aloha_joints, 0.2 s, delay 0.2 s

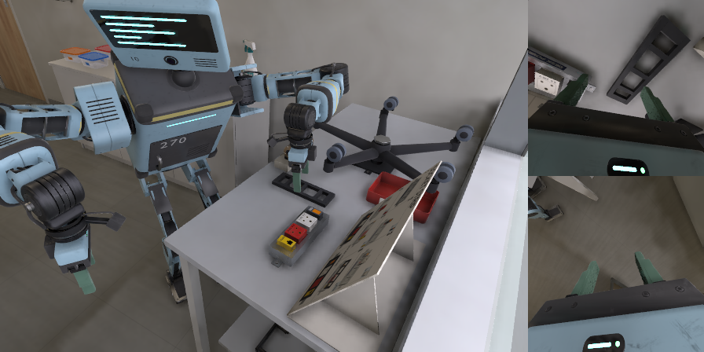R joints -16 127 48 88 113 -83 125, 556 -400 120, 0 0 -100, 98 -18 0, 65. L joints 144 47 -102 115 -84 88 -76, 491 218 87, 8 7 -99, -61 79 0, 94. Torso joints 278. Base. Camera 1112 -351 681, -67 46 -58, 55 83 2
[2.506, 0.812, -1.779, 2.004, -1.461, 1.536, -1.320, 0.85, -0.275, 2.216, 0.841, 1.537, 1.965, -1.444, 2.186, 0.59, 0.278, 0.000, 0.000, 0.000]

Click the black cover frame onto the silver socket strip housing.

[2.512, 0.952, -1.768, 2.139, -1.497, 1.539, -1.530, 0.85, -0.275, 2.217, 0.841, 1.537, 1.964, -1.444, 2.187, 0.59, 0.278, 0.000, 0.000, 0.000]
